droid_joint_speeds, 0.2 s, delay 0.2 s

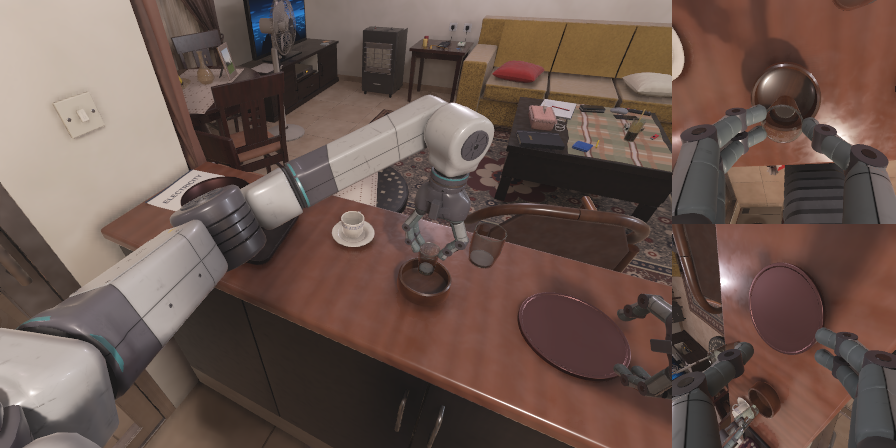R joints 108 68 -121 136 49 -55 -115, 530 -212 1056, 55 18 -81, -77 -24 -58, 61, tips 0 -39 146, 12 39 147, -12 39 147. L joints 76 21 -60 68 -116 105 -59, 607 100 1054, 1 3 -100, -14 -99 -3, 33, tips 0 25 145, 12 -25 146, -12 -25 147. Torso joints 324. Camera 103 37 1514, 68 36 -64, 45 -89 -3

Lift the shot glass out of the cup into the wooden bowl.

[0.00, 0.01, 0.00, 0.00, 0.00, 0.00, 0.00, 0.52, 0.000, 0.000, 0.000, 0.000, 0.000, 0.000, 0.000, 0.000, 0.000, 0.00, 0.00, 0.00, 0.00, 0.00, 0.00, 0.00, 0.86, 0.000, 0.000, 0.000, 0.000, 0.000, 0.000, 0.000, 0.000, 0.000, 0.000]
